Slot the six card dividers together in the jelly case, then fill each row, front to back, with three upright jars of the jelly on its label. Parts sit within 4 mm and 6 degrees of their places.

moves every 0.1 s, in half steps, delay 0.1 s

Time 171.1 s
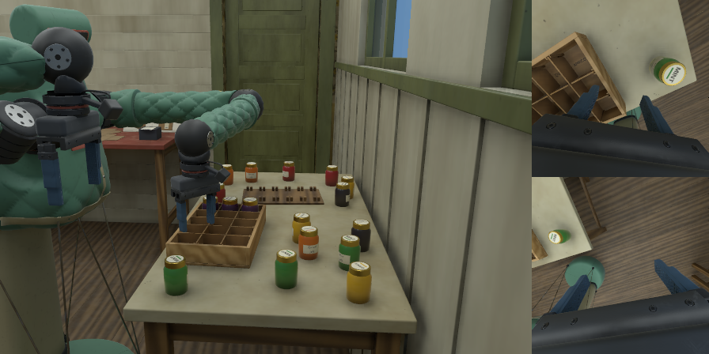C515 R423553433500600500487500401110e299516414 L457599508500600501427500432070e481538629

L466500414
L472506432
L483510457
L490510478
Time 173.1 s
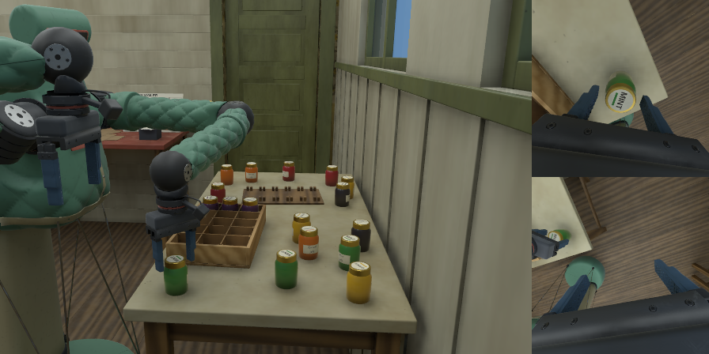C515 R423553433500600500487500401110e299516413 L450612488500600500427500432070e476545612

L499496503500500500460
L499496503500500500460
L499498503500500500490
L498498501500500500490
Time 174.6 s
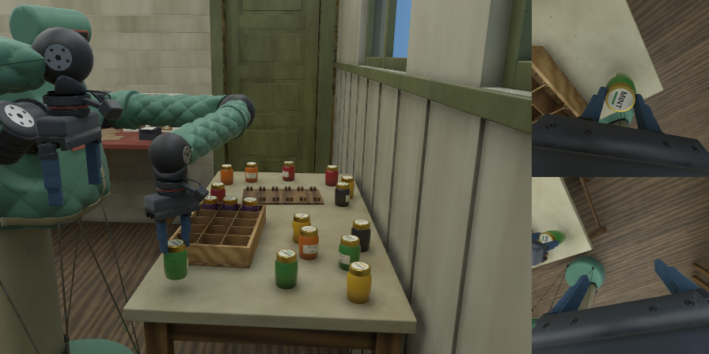C515 R423553433500600500487500401110e299516414 L450598491501600500427500432046e477536616

L503440582
L503470601
L506488611
L505494614
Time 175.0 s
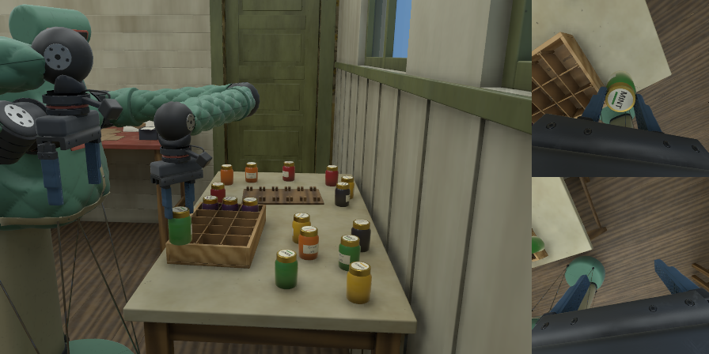C515 R423553433500600500487500401110e300516413 L451587509501600499427500432046e482531635

L503496615
L505496614
L505498614
L505498614
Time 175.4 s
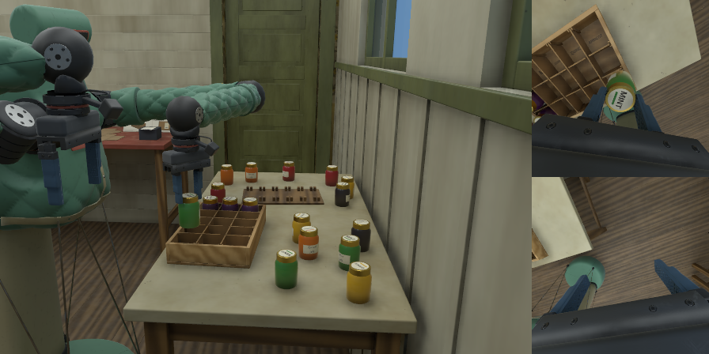C515 R423553433500600500487500401110e299516414 L453587533501600499427500432046e484531659

L505498614
L506498616e493504608
L504500617e488504610
L505498614e483504608
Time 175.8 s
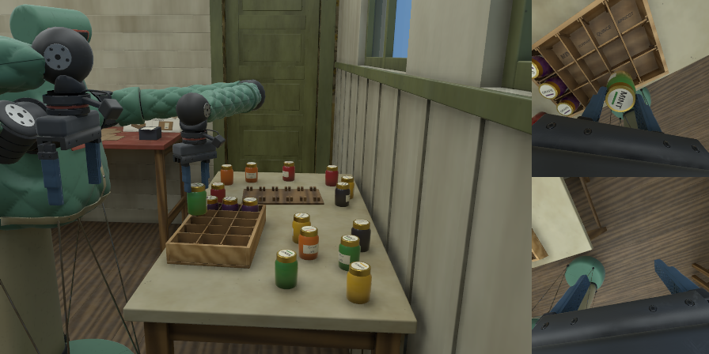C515 R423553433500600500487500401110e299515414 L454587558501600499427500432046e483531684

L503498601
L503496580
L502498558
L500498535
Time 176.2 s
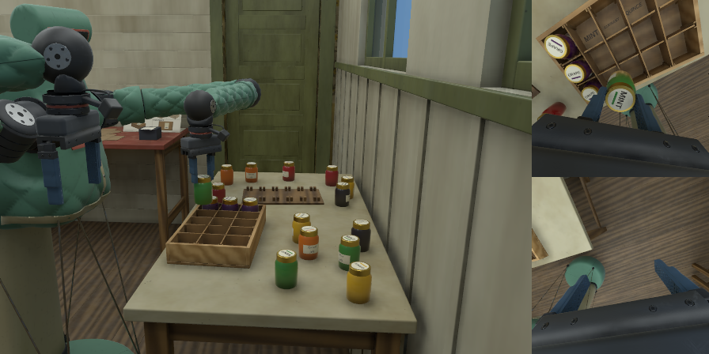C515 R423553433500600500487500401110e299516414 L455587576501600499427500432046e479532700

L498498516
hold
hold
hold
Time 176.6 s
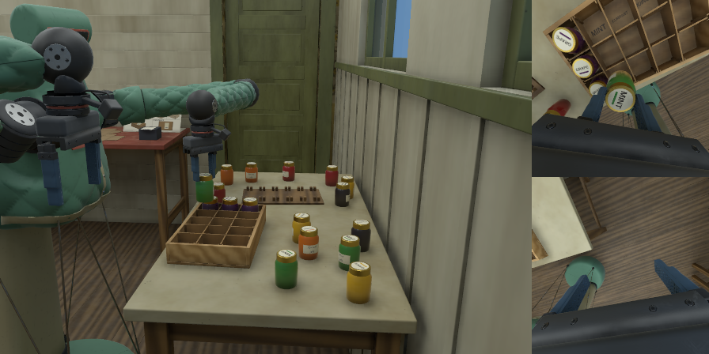C515 R423553433500600500487500401110e299516414 L455587580501600500427500432046e478533704

L498508505
L498522505
L499540503
L499552503499498498500
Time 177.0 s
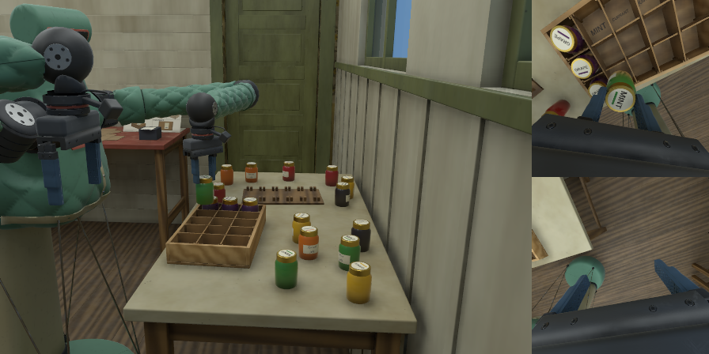C515 R423553433500600500487500401110e299516414 L455591581501600500427500432046e478536704

L499560503e504536494
Re513512494 L498558501e504532494
L496550502
L497540503
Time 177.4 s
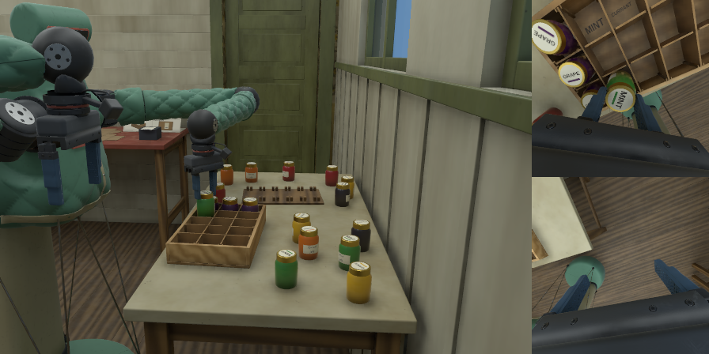C515 R423553433500600500487500401110e299516414 L455604580501600500428501431046e478543704

L499526503
L499518503500500500510
L496506502500500500509
hold
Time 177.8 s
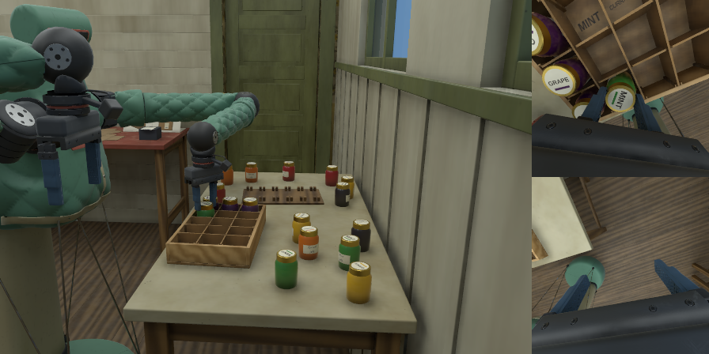C515 R423553433500600500487500401110e299516414 L455610581501600500428501431046e478546704

hold
L499498503
hold
hold
L499484503
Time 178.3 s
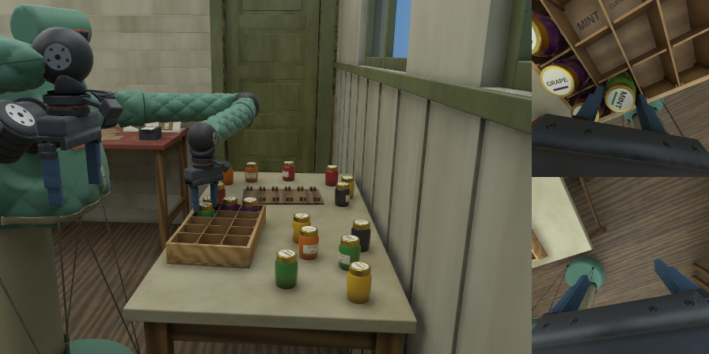C515 R423553433500600500487500401110e299516414 L455610581501600500427501431055e478546704

L501470497
L514466478
L529470457500500500515
L545476434
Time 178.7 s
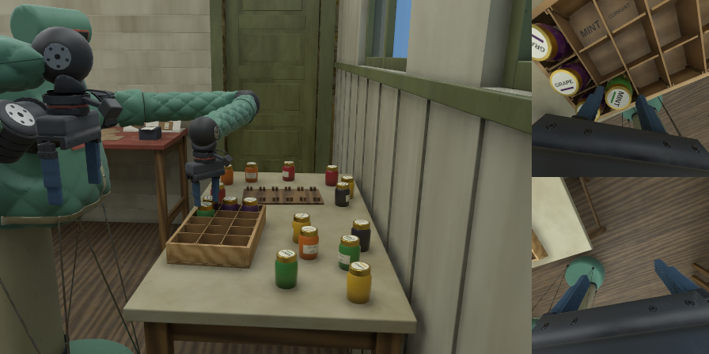C515 R423553433500600500487500401110e299516414 L459604576501600500427501431055e480543699

L556482418e520492423
L559488412e519496415
L561490411e516498414
L560494414e513502411
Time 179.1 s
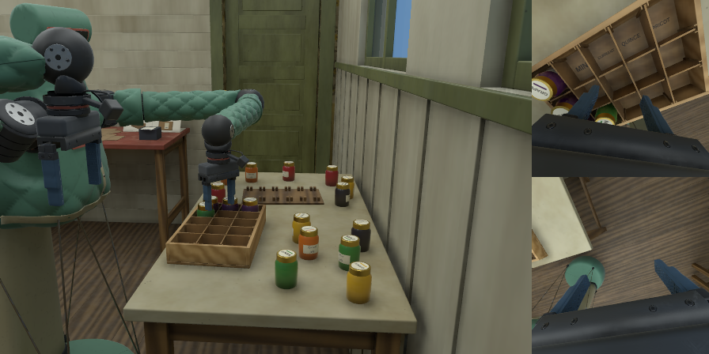C515 R423553433500600500487500401110e299515414 L472602557501600500428501431070e483541682

L561494411
L559496412
L561498411
L562498413497500499500
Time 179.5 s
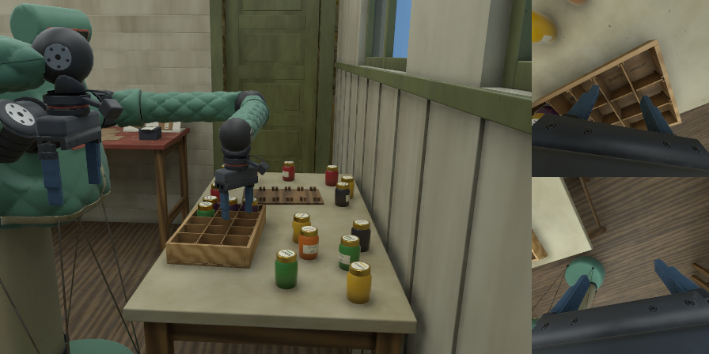C515 R423553433500600500487500401110e299515414 L485602537500600500428501431070e485541663

L561498411
L559498412
L559496412
L561496411
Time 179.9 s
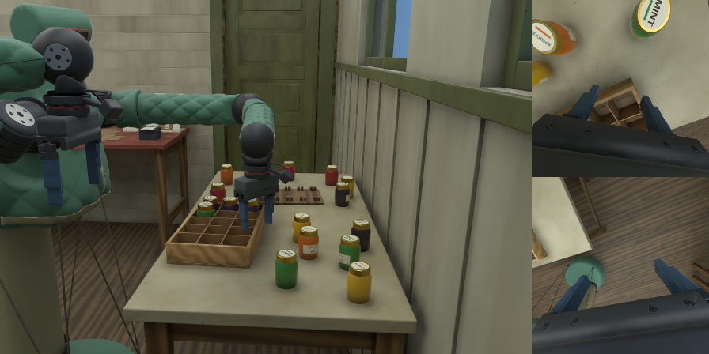C515 R423553433500600500487500401110e299515414 L499602517500600500427500431070e484542643

L558498415
L553498426
L543496439
L529496461
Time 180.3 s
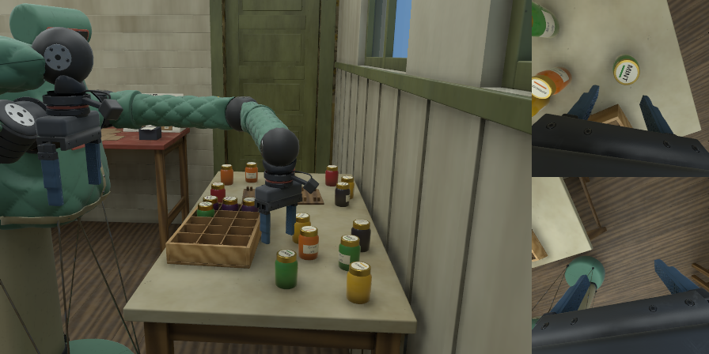C515 R423553433500600500487500401110e299515414 L511602500500600500428500431070e480543624

L516496477
L508496492
L502496499
hold
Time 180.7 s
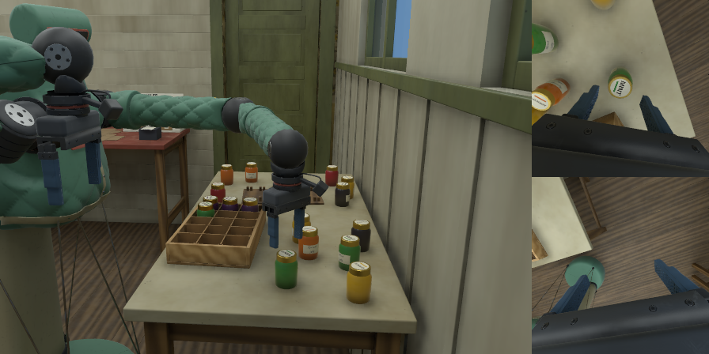C515 R423553433500600500487500401110e299515414 L513602497501600500428500431070e478543620

hold
L499508503
L499520503
L499534503
L498540501
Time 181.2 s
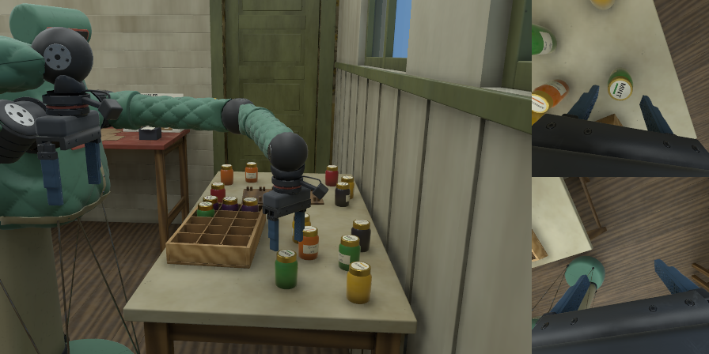C515 R423553433500600500487500401110e299515414 L514605496501600499427500431070e478545619

L498534501
L499520503500502500500
L499508503
hold
